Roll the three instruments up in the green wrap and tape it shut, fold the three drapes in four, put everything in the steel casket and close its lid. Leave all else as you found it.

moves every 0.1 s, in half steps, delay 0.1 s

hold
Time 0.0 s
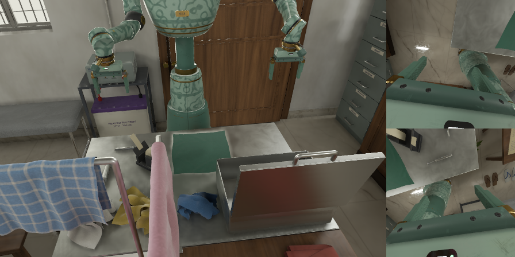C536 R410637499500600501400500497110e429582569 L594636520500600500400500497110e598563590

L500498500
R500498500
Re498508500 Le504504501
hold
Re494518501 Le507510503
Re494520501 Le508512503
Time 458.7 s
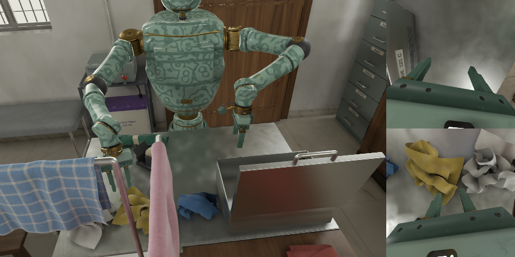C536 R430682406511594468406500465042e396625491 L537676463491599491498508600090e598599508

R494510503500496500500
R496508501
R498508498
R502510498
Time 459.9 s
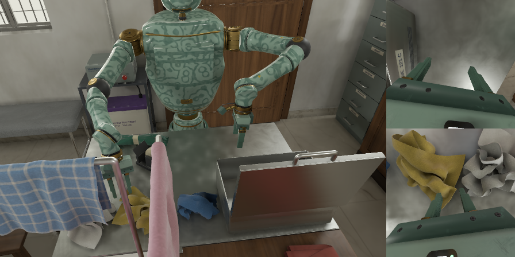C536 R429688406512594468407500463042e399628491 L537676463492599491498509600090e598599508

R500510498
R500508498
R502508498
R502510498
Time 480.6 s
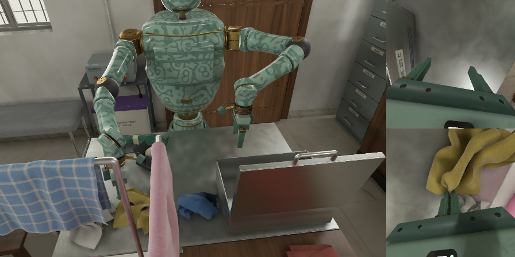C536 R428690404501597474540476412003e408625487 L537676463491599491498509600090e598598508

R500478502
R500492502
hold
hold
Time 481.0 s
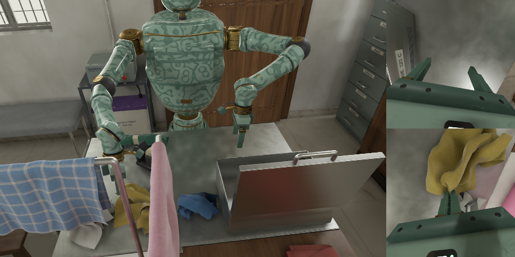C536 R428685405501597474540476411003e406624487 L537676463491599491498509600090e598598508

hold
hold
hold
hold
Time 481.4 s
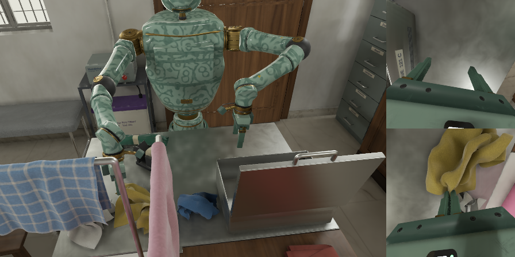C536 R428685405501597474540476411003e406624487 L537676463491599491498508600090e598598508

hold
hold
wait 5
R505464503495504497500 L502494500501498504500
R511430506491506493500 L504490499499498510497
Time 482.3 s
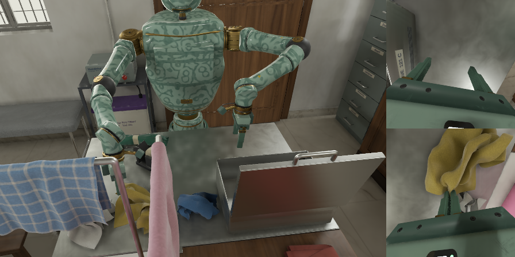C536 R428686405501597474540476411003e406624487 L537676463491599491498508600090e598598508

R514416510489508492500 L504488499500498512500
R514418510489508492500 L506488499500496512500
R511418506491508493500 L506490499502496512500
R511420506491508493500 L504490499502498512497
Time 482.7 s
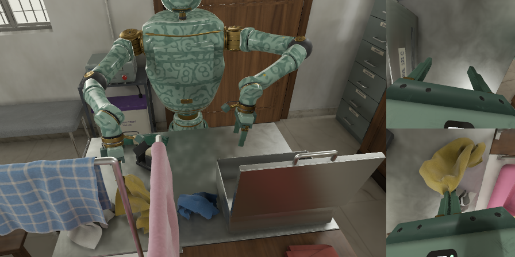C536 R431669406504594466533467412003e397620489 L538674462484598491495508600087e601599511

R513418508491508491500 L504488499500498512500
R513418508491508491500e479464505 L506488499500496512500
R513418508491508491500 L506490499501496510500
R513418508489508492500 L506490497499498510496
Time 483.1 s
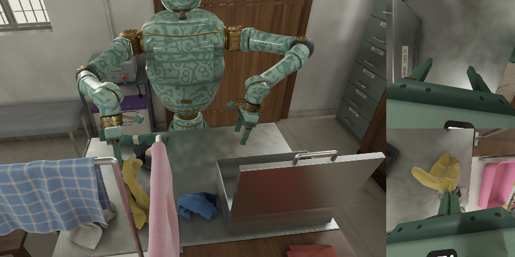C536 R433654407507591460527460412003e392613490 L539672462476597491493507599084e605600515

R513418508489508492500 L504488499500498512500
R515418508489508494500 L504486501500496512500
R522420513487508496500 L500482502500492516500
R529422518483508496500 L499476504499488522500
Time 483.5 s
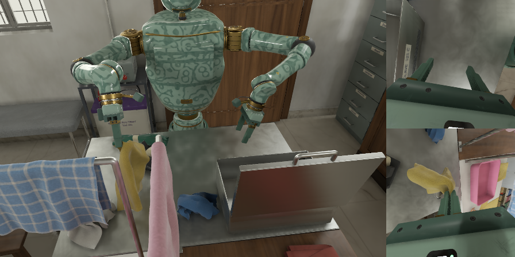C536 R436634409510587451518450415003e389606491 L540669461467594491489506599080e607601518

R533422519481508497500 L499472508497488523500
R533422519482508499500 L499472508495488523500
R533422519484508498500 L497472507498488525500
R535422519483510496500 L499472504498488525500
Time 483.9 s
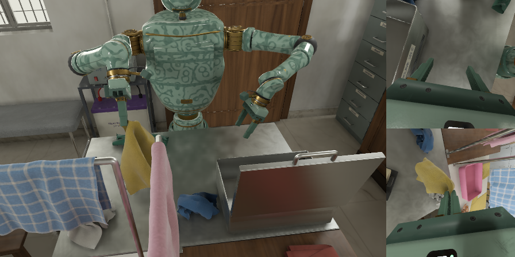C536 R442619412508580441512440421003e389599491 L540664462455588487481505598080e612603525

R533422521481510497500 L499472506497486523500
R533422521482510499500 L499472508497486523500
R533420521482508499500 L499470506495488523500
R535426521484508498500 L499472504495488523500
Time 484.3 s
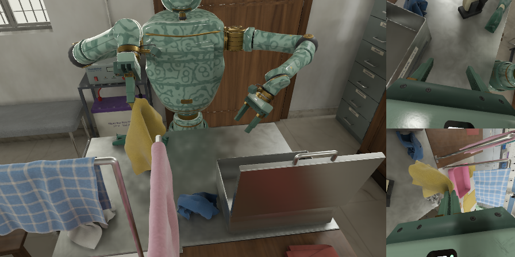C536 R451600417504570429505429430003e392590491 L540657464441578479469502595080e616604533

R542450526488506498500 L496480503497492519500
R549476531492502499500 L494486503496496515500
R553490533 L494490501494496513500
R554492535496500501500 L494490501494496513500
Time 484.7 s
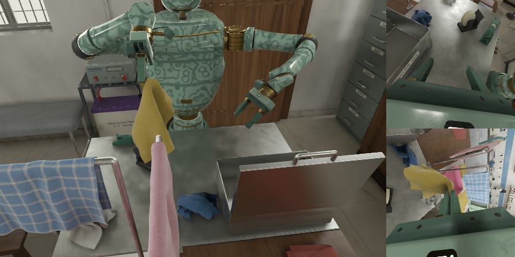C536 R460589422502563422501422437003e398583490 L539653464432568472463500593080e618605538

R554490537 L494488501496496513500
R554490537496498501500 L492490503495496511500
R554488535 L492490501494496511500
R554490535496500499500 L494488501494496513500
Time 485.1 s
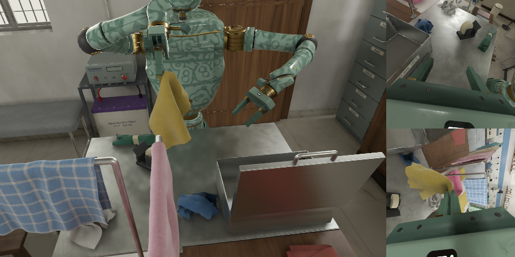C536 R472587430502561421502421439003e405578490 L538651464427560468460500591080e619607541

R554490535 L496488501496496513500
R554490535496500501500 L494490501495498511500
R554490535496500501500 L492490501494498511500
R549490533496500501500 L494490501494496511500
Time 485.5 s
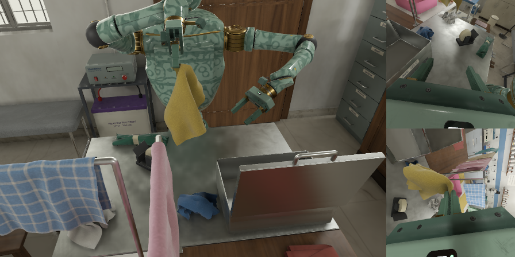C536 R484585437502559419501419441003e414573490 L536649464423552464457500590080e620607543

R531492522 L498492500497496508500
hold
L498500500500500500500
hold
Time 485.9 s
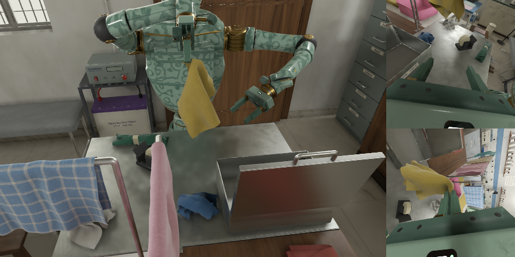C536 R491583442502557418502418443003e420569491 L536647464421547460455500589080e620608544

hold
hold
hold
hold
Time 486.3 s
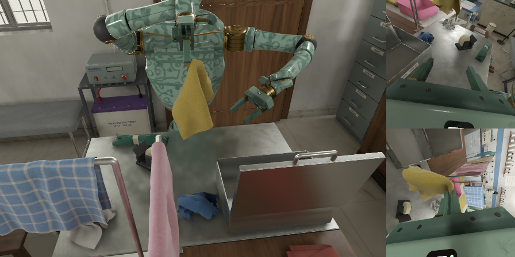C536 R491584441502557418502418443003e420570491 L536647464421547461455500589080e620608544

hold
hold
hold
hold
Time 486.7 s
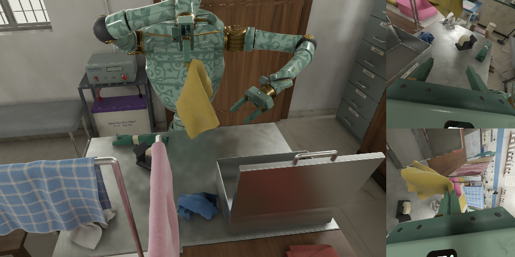C536 R491584441502557418502418443003e420570491 L536647464421547461455500589080e620608544

hold
hold
hold
hold
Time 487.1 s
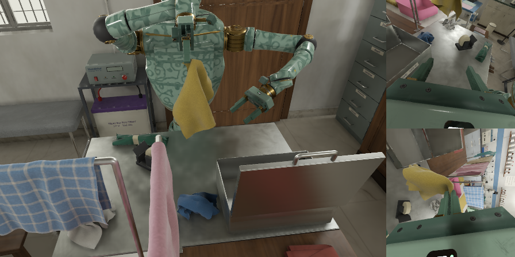C536 R491584441502557418502418443003e420570491 L536647464421547461455500590080e620608544

hold
hold
hold
hold
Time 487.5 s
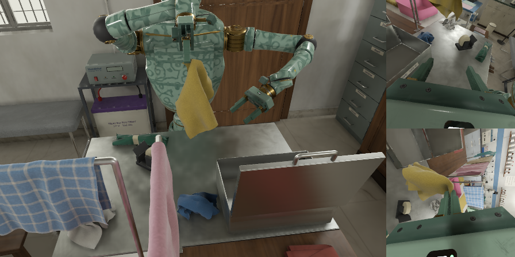C536 R491584441502557418502418443003e420570491 L536647464421547461455500590080e620608544

hold
hold
hold
hold
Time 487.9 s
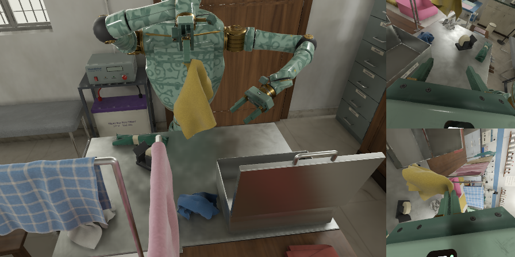C536 R491584441502557418502418443003e420570491 L536647464421547461455500590080e620608544

hold
hold
hold
hold
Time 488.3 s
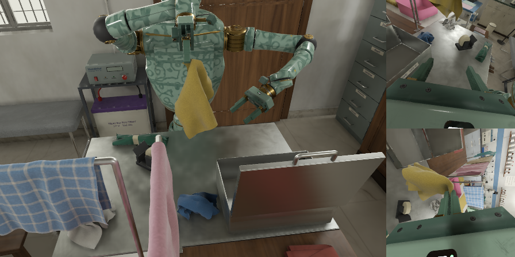C536 R491584441502557418502418443003e420570491 L536647464421547461455500589080e620608544

hold
hold
hold
hold
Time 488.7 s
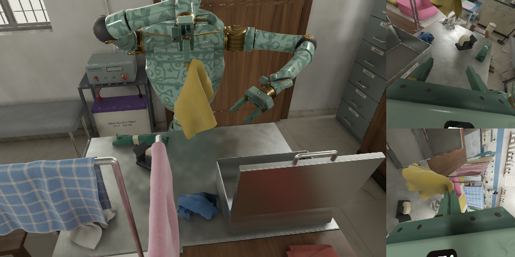C536 R491584441502557418502418443003e420570491 L536647464421547461455500589080e620608544

hold
hold
hold
hold
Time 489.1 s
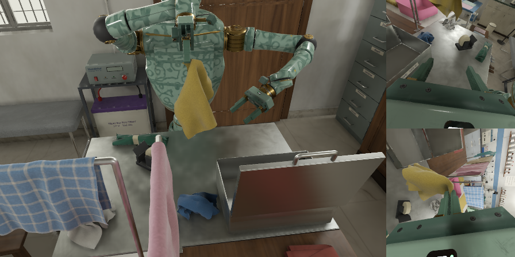C536 R491584441502557418502418443003e420570491 L536647464421547461455500589080e620608544

hold
hold
hold
hold
hold
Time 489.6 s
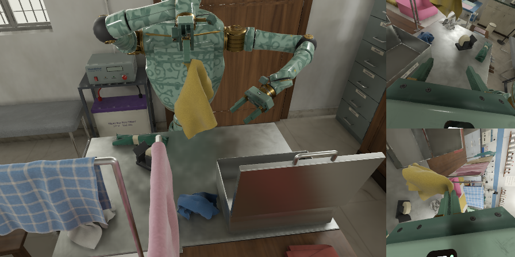C536 R491584441502557418502418443003e420570491 L536647464421547461455500589080e620608544

hold
L481496495491494509495
L464492487483490521500
L457492484481488523494
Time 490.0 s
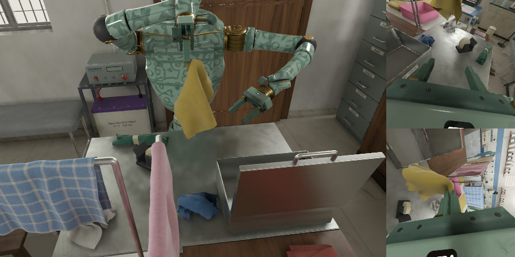C536 R491584441502557418502418443003e420570491 L533647463420541457453501588075e620609544

L457492482481486523500
L455492484479486523495
L456492486479486523500
L458492486481486523494
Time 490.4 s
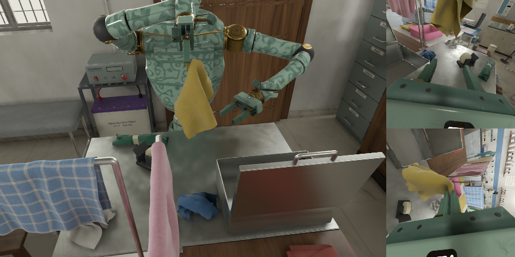C536 R491584441502558418502418443003e420570491 L524646459419520444444505583064e618617541

L458492486481486525500
L458490486479486525495
L460490486479484525500
L460490486479486525494
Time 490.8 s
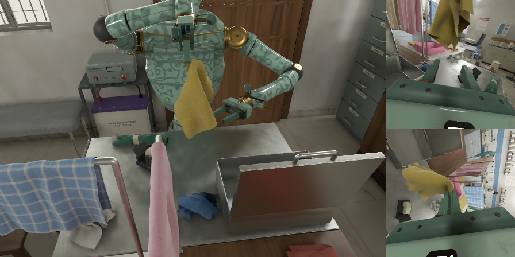C536 R491584441502558418502418442003e420570491 L515644456424497435435505576053e610639541

L460492486481486525500
L460492488481486525495
L460490488479486523500
L462492487481486523494
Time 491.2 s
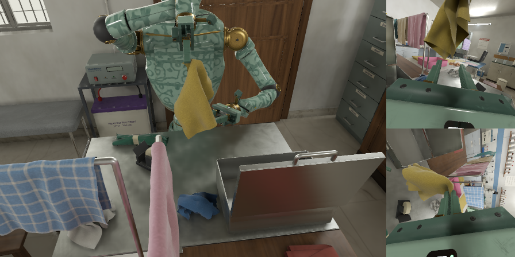C536 R491584441502558418502418442003e420570491 L506642453434474430427503568042e590665547

L464492489483486523500e325574546
L477494495488490516500
hold
hold
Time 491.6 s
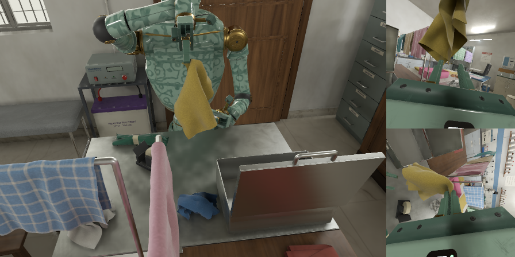C536 R490584441502558418502418443003e420570491 L501641450444459428421500561036e558681555

hold
hold
hold
L498498500
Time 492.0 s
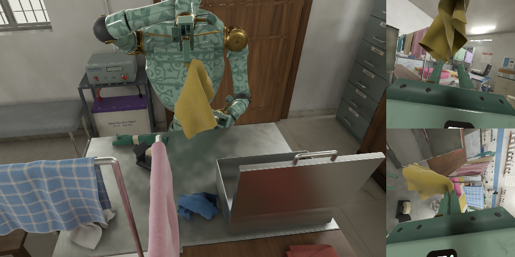C536 R491584441502557418502418443003e420570491 L501641450444459428421500561036e557681555

L498498500
hold
L498498502
hold
hold
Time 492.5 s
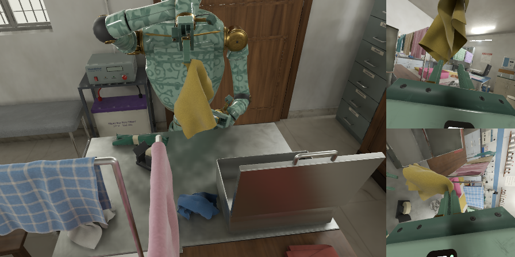C536 R491584441502557418502418443003e420570491 L500641450444459428421499561036e557681555

hold
hold
hold
hold
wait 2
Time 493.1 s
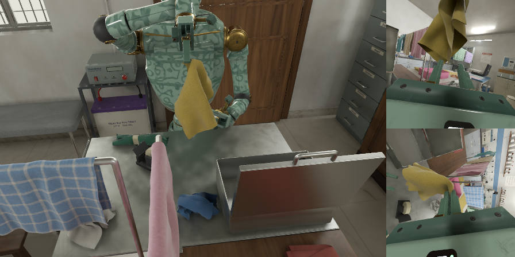C536 R491584441502557418502418443003e420570491 L500641451444459428421499561036e557681555

hold
L487488482
L474478461
L469474452502500498500
L469478456
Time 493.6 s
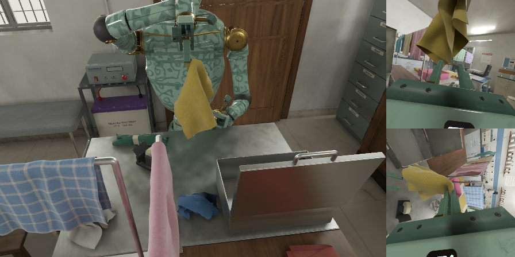C536 R491583442502557418502418443003e420570491 L498639446444459428421500561036e556680550

L482486474
hold
L500498502500500500500
L500498502500500500495
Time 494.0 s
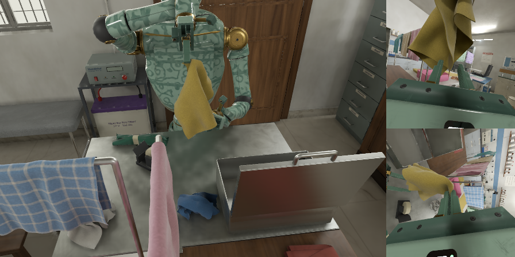C536 R491584441502557418502418443003e420570491 L493636440444460428421500562036e557678541

hold
L500500500500500500495
hold
L500500502500500500496
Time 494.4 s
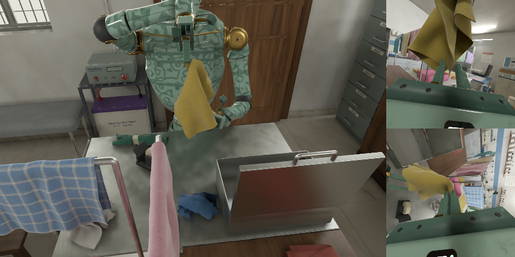C536 R491584441502557418502418443003e420570491 L493636440444460428421500562025e557678541

hold
L500498500500500500495
hold
L500498502500500500495
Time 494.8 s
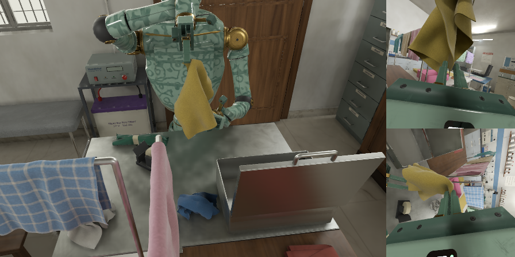C536 R491584441502557418502418443003e420570491 L494636440444460428421500562016e557678541

L500500502
hold
hold
hold
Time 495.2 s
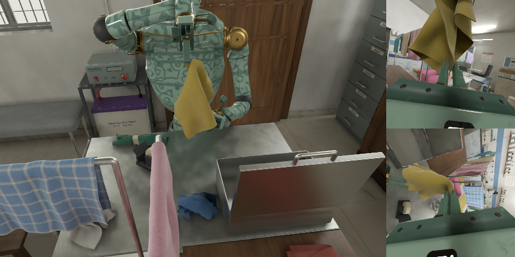C536 R491584441502557418502418443003e420570491 L494636440444460428421500562011e557678541

L498498500500500500497
hold
L500498502500500500497
hold
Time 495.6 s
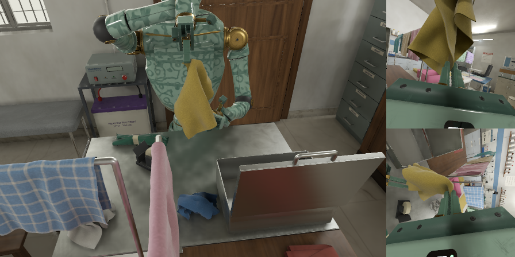C536 R491584441502557418502418443003e420570491 L493636440444460428421500562002e557678541

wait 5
L500500500
hold
L502500502
L502500502
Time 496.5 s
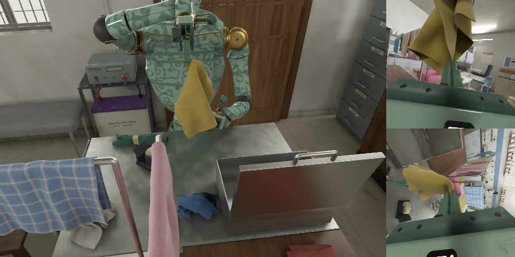C536 R491584441502557418502418443003e420570491 L493636440444460428421500562002e557678541

hold
hold
hold
R492504501500498498500 L500488502507504491500
R486508500499494496500 L507478503516508482500e678398405
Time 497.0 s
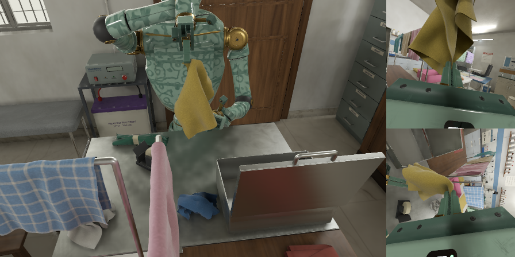C536 R491584441502557418502418443003e420570491 L494636440444460428421500562002e557678541

R484510498499494494500 L519482503521506475500e683354399
R484510498499494494500 L524488501522506473500e636346420
R480508499499494496500 L520486501521506475500e596352440
R480508499501494496500 L519484503521508475500
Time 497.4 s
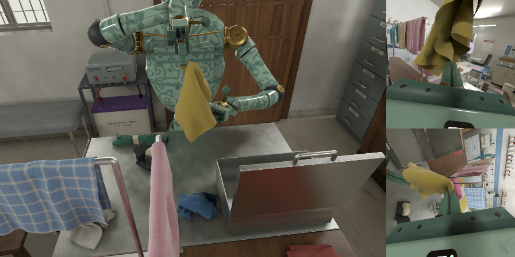C536 R487586441508557418501418443003e414573490 L496632441435479427425503566002e590652523

R482510499501494496500 L519482503521508475500
R484510500499494496500 L519482503521508475500e539356474
R484508500499494496500 L515482504519508477500e525352478
R486506500499494496500 L513480504517508479500e510348484
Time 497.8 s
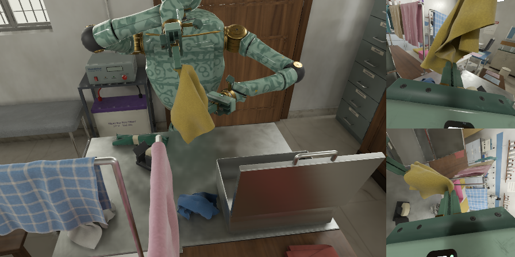C536 R483588441513557419501418443003e407577489 L499628441429502429430506571002e602623515

R486508498499494496500 L511482506517508479500e497344492
R484508498499496496500 L515480506519506477500e482338501
R484508500501496496500 L519480503519506477500e469344513
R484506502501494496500 L519478505519506475500e460358520
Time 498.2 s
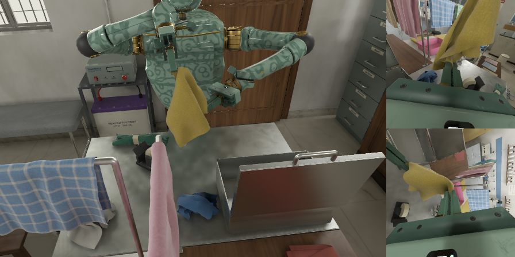C536 R481590440518556419501418443003e402582489 L502626442427519434434507575002e602591513

R484510500499492496500 L519482505520508473500e455378525
R482508499499494496500 L517478504521508475500
R482510499499494496500 L517480506523508474500
R482508499499494496500 L517478508521508475500
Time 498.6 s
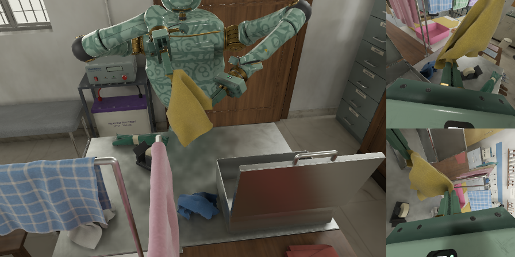C536 R476592440524556420501418443003e396586490 L507621443430544443440506579002e594565519

R484510500501494494500 L515478508516508471500
R491516505501492494500 L507476509510510468500
R495520507503490493500 L503476510503512467500e463460511
R497520508503490493500 L501474508501512467500e469470509
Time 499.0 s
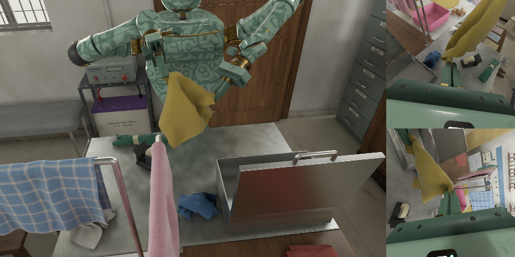C536 R473595440530555422501418443003e391591491 L511616445438563454446508584002e586552523

R497520508503492493500 L501474508501512467500e469474507
R495520509503492493500 L501474508501512467500e470478504
R495520507503490492500 L501474508499512468500e474482504
R495520509503490492500 L503474508500510470500e476484501
